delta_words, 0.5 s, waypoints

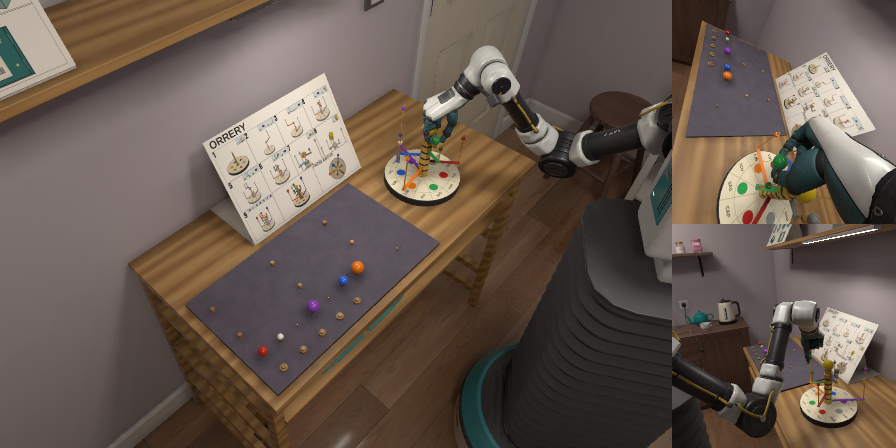R 260 888 1089, 0 100 0, -98 0 -18, 10, tips 16 29 124, 15 63 125, 7 45 63, -10 43 56, -22 42 51. Base. Camera 1902, 0 75 67, 100 0 0

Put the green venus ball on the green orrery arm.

R right 22 away 19 ccw 6 close 10t501514496i502487496m500500500r500499500l501499501 B499499499
